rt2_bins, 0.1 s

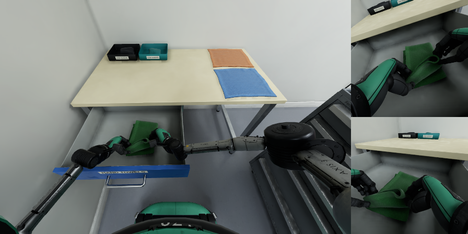R 456 128 702, 6 62 -78, 99 7 13, 11, tips 15 35 123, 21 61 126, 4 63 125, -13 64 123, -29 66 110. L 407 237 699, 5 -36 -93, -99 -17 2, 12, tips 15 -35 123, 21 -62 126, 4 -63 126, -13 -63 122, -29 -65 110. Base. Head 0 44. Camera 132 0 1296, 63 0 -78, 0 -100 0

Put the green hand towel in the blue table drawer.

0 127 128 128 128 129 128 161 128 128 128 128 127 128 128 127 128 128 131 128 128 128 128 128 128 128 126 129 126 163 128 128 128 128 128 128 128 129 129 128 128 128 128 128 128 128 128 128 128 128
